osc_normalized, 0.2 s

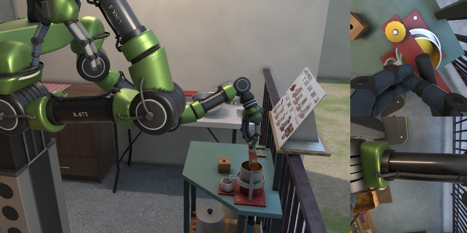R 236 -243 1570, 0 0 -100, 100 0 0, 126, tips 0 -75 146, 12 74 147, -12 74 147. L 680 446 1064, 0 0 -100, 78 -63 0, 0, tips 0 2 143, 12 -2 146, -12 -3 146. Base. Camera 631 -930 1762, -19 90 -40, 98 20 -1

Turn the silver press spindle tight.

[0.004, 0.009, 0.001, 0.000, 0.000, 0.000, -1.00, 0.000, 0.000, 0.000, 0.000, 0.000, 0.000, 0.000, 0.000, 0.000, 0.188, -0.116, -0.012, 0.000, 0.000, 0.000, 1.00, 0.000, 0.029, 0.012, 0.000, -0.015, 0.010, 0.000, -0.020, 0.007, -0.001, 0.002, 0.001]
